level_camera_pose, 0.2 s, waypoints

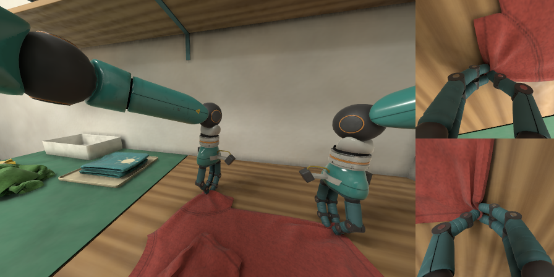R 290 271 266, 0 100 -1, 14 1 99, 0, tips 0 -17 143, 12 -3 144, -12 -4 144. L 4 267 398, 0 100 -1, -62 -1 -78, 0, tips 0 12 144, 12 1 146, -12 1 145. Base. Head 18 14. Camera 286, 0 24 97, 100 0 0
R573568316500600499514501599000t500500500i500500500m500500500 L501567350500600499438499422000t500500500i500500500m500500500 B500500500 E500500

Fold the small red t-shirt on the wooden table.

R573567316500600500514500599000t500520490i500485491m500485491 L500564349500600499440499420000t500478488i500520488m500516490
